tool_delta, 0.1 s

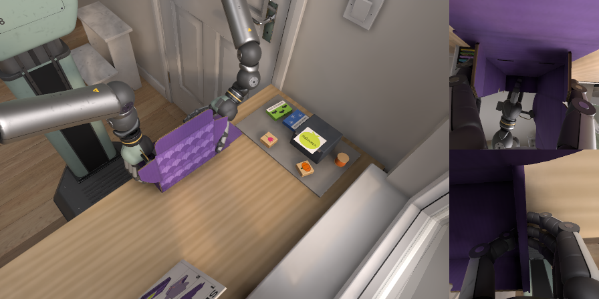R -200 807 452, 14 98 -14, -74 1 -68, 3, tips 0 -10 141, 23 11 145, 0 11 144, -23 10 144. L -30 787 592, -59 60 -54, 67 0 -74, 126, tips 0 76 145, 23 -74 146, 0 -73 147, -23 -74 147. Base. Camera 1608, 4 83 56, 100 -5 0

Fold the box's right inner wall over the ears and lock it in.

R497501515500499500497t500519490i500489496m500489496r500488495 L500501500500500500499t500498501i500500500m500500500r500500501 B500500500
